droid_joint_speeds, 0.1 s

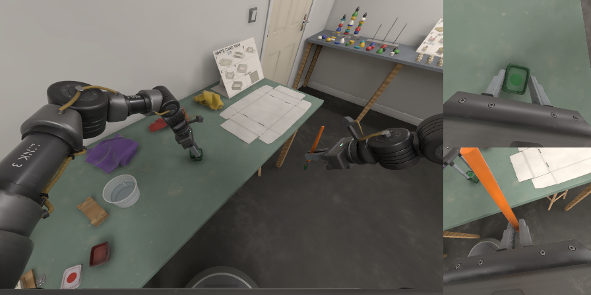R joints 64 72 -61 131 -56 -14 100, 490 -302 200, 52 43 -74, 64 -77 0, 10. L joints 90 13 -119 60 -49 28 -111, 637 116 56, -4 -34 -94, -97 -20 12, 50. Torso joints 767. Base. Head 0 48. Camera 129 0 641, 67 0 -74, 0 -100 0

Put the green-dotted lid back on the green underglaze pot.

[0.01, -0.01, 0.00, 0.01, -0.02, -0.01, 0.02, 1.00, -0.05, 0.22, 0.12, 0.33, 0.20, -0.31, 0.02, 0.63, 0.000, 0.000, 0.000, 0.00, 0.00, 0.00]
